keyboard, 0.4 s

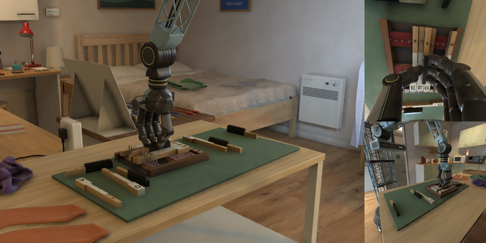R -84 394 1257, -4 100 6, -67 -7 74, 6, tips 0 -16 176, 30 15 178, 0 14 178, -30 13 178. Camera 473, 0 26 97, 100 0 0

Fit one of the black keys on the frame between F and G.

> d1 f5 x6 thumb 0 -7 3 index 0 3 1 middle 0 5 2 ring 0 4 2
